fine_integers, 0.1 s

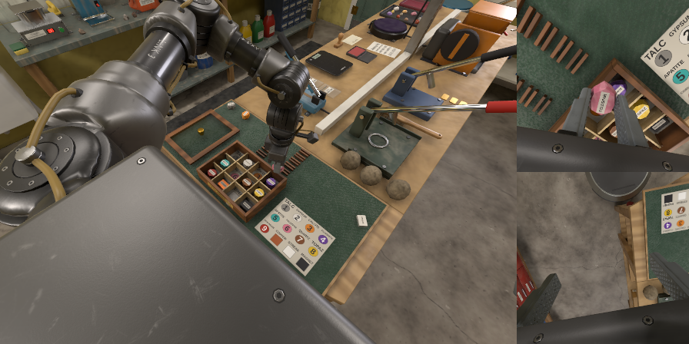R 326 -209 415, 0 0 -100, 0 100 0, 110. L 464 285 111, 1 0 -100, -91 -42 -1, 30. Base. Head 42 55. Camera 104 48 687, 42 38 -82, 67 -74 0
32623,-20876,41516,0,31406,53,11000,46383,28547,11124,-26491,16841,-97,2960,0,0,0,7334,9647

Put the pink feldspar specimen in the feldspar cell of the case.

32593,-20895,41526,3,31401,42,11000,42782,33761,11108,-24402,19722,32,2606,-4,0,3,7326,9644
